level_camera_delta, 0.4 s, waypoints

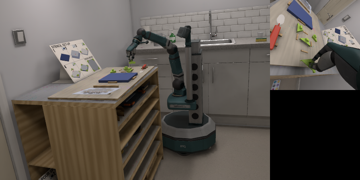R -61 305 1943, -13 99 8, -76 -4 -65, 1, tips 15 36 124, 16 58 126, 7 45 63. Base. Camera 1227, -3 28 96, 100 9 0

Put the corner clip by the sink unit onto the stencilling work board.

R528510451504487493499t501508497i502491497m500500500
